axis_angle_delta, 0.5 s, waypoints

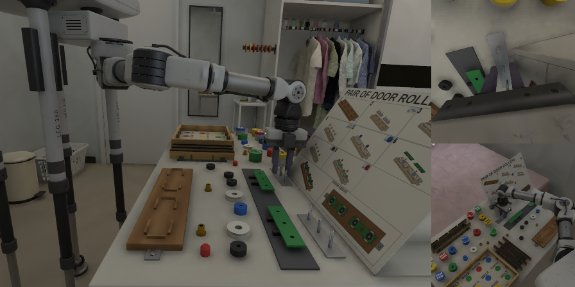R 825 -69 25, 0 -1 -100, 97 26 0, 26. Base. Camera 792 -794 274, -22 94 -25, 97 23 4

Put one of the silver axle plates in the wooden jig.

position: 0.0 0.0 -0.4; rotation: 0.39 0.48 0.78 0.7; gripper: 0.0
base: -0.1 0.0 0.0
